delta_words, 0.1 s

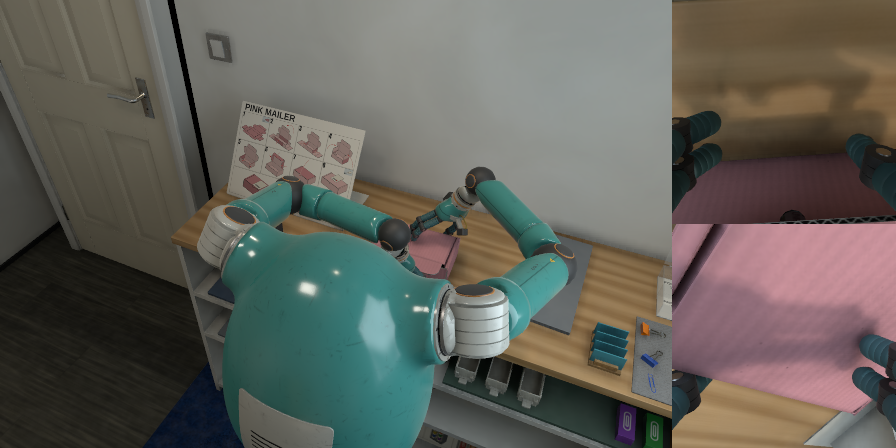R 248 997 1113, -41 90 18, -88 -34 -33, 91, tips 0 -54 145, 12 56 146, -12 53 147. L 150 1022 964, 13 95 30, -86 -5 51, 80, tips 0 49 145, 12 -48 146, -12 -48 146. Base. Camera 1890, -1 65 76, 100 1 0

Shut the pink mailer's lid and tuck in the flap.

R down 3 tipnear 2 ccw 1 tipright 5 close 2t500500500i500496500m500501500 L left 1 up 12 near 19 tipnear 7 cw 3 tipleft 4 open 1t500500500i500500501m500500500 B500500500
